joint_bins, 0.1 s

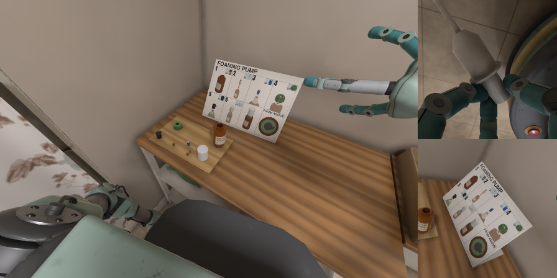R joints 85 55 -45 140 -137 80 -60, 468 -126 1226, 74 60 -29, 62 -79 -5, 142, tips 0 -82 147, 71 41 147, -71 41 147. L joints 25 36 -108 63 -141 38 -7, 165 325 375, -17 5 -98, 51 -85 -13, 12, tips 0 27 150, 6 -3 147, -8 -3 146. Torso joints 332. Base. Head 20 47. Camera 101 23 1366, 64 24 -73, 34 -94 0

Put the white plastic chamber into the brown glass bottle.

128 128 128 128 128 128 128 255 128 128 128 128 128 128 128 128 128 128 128 128 128 128 128 128 0 128 128 128 128 128 128 128 128 128 128 131 123 131 128 128
